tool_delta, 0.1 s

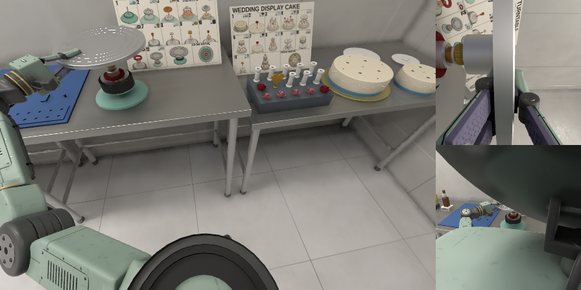R -423 288 589, 52 -4 85, -2 -100 -3, 4. Base. Head -10 50. Camera 484, 0 77 64, 100 0 0

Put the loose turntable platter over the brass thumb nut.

R499484500498500500497 B500500500 E500499
